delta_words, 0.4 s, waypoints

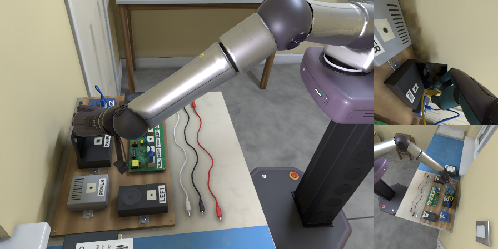R -236 546 579, -11 65 76, -99 -3 -11, 1, tips 11 36 124, 18 57 126, 6 45 62, -10 43 56, -22 42 51. Base. Camera 656, 2 68 74, 100 -3 0

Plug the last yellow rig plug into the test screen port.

R left 2 down 19 tipaway 0 close 1t506524491i502475489m500500500r500500500l500500500 B500500500
